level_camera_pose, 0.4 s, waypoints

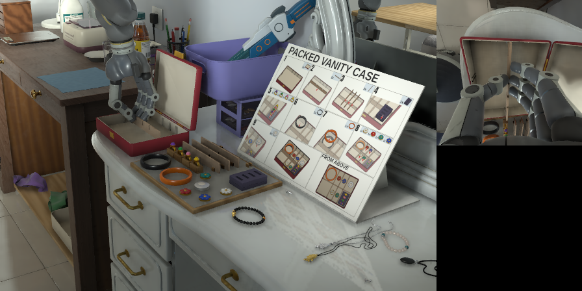R -214 556 1536, 13 99 7, 84 -14 53, 0, tips 0 -12 175, 30 9 177, 0 9 177, -30 10 178. Camera 613, 1 39 92, 100 -2 0
R447639634513599507584486553000t500500500i500500500m500500500r500500500

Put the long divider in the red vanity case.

R446643634512599507584486553000t500517492i500490496m500491496r500491496
